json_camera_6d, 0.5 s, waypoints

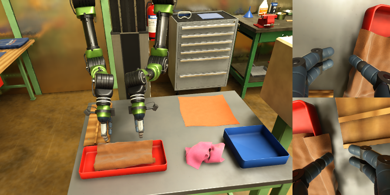R -176 165 959, 1 89 46, 0 -46 89, 25, tips 0 -22 145, 12 21 146, -12 21 146. L -26 153 969, 5 88 47, 12 46 -88, 25, tips 0 22 146, 12 -21 147, -12 -21 147. Base. Camera 1560, -4 -84 -54
{"right": {"position": [-0.176, 0.165, 0.959], "rotation": [-1.000, 0.015, 0.003, -0.004, -0.463, 0.886], "gripper": 0.025, "thumb": [0.000, -0.022, 0.145], "index": [0.012, 0.021, 0.146], "middle": [-0.012, 0.021, 0.146]}, "left": {"position": [-0.026, 0.153, 0.969], "rotation": [0.991, -0.103, 0.086, 0.124, 0.456, -0.881], "gripper": 0.025, "thumb": [0.000, 0.022, 0.146], "index": [0.012, -0.021, 0.147], "middle": [-0.012, -0.021, 0.147]}, "base": [0.000, 0.000, 0.000]}

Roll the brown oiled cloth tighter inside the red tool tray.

{"right": {"position": [-0.176, 0.146, 0.960], "rotation": [-1.000, 0.015, 0.003, -0.004, -0.464, 0.886], "gripper": 0.040, "thumb": [0.000, -0.030, 0.145], "index": [0.012, 0.028, 0.147], "middle": [-0.012, 0.028, 0.146]}, "left": {"position": [-0.028, 0.134, 0.970], "rotation": [0.991, -0.104, 0.085, 0.124, 0.457, -0.881], "gripper": 0.039, "thumb": [0.000, 0.029, 0.146], "index": [0.012, -0.028, 0.147], "middle": [-0.012, -0.028, 0.147]}, "base": [0.000, 0.000, 0.000]}
